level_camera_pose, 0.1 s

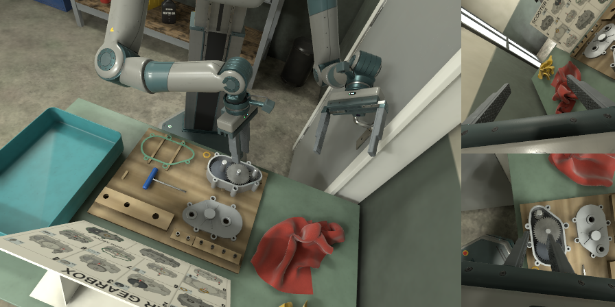R 148 648 485, 25 96 -15, -56 1 -83, 40. L 375 489 413, -28 36 -89, -57 68 46, 128. Base. Camera 757, 14 79 59, 98 -18 0
R537662371525596485444501417040 L594622353472536411443568546128 B500500500

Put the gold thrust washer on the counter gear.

R523663379510599493437501423040
